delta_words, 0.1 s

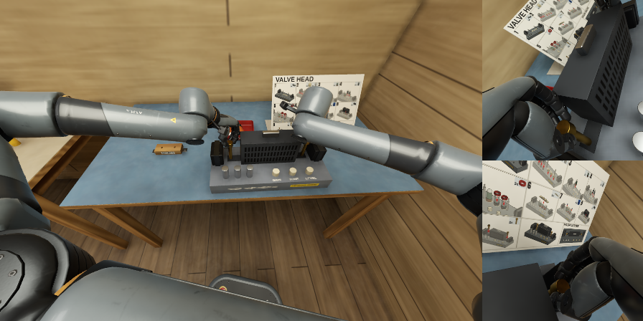R 254 408 466, 1 100 1, 73 -1 68, 16, tips 18 32 123, 25 64 124, 6 64 124, -13 42 57. L -42 408 448, 0 100 1, -59 1 -80, 17, tips 17 -29 123, 25 -63 124, 6 -62 124, -14 -42 56. Camera 1356, 0 75 66, 100 0 0

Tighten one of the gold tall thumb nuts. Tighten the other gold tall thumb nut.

R right 1 up 1 near 2 tipnear 1 cw 4 close 13t501500500i500500501m500499500r500499501 L up 1 away 1 cw 5 close 13t501500500i500499500m500499500r500500500
